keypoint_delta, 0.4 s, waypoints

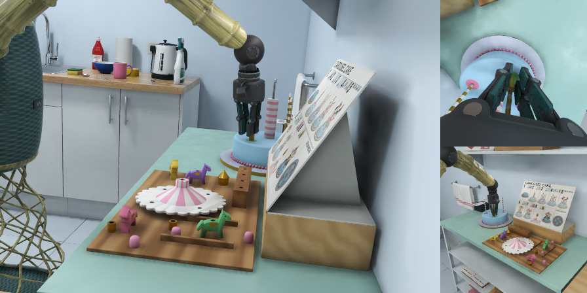R 107 280 1322, 9 99 11, -80 1 61, 15. Base. Camera 1244, 2 25 97, 100 -8 0

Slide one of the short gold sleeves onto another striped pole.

R500496501510500491488500508 B500500500
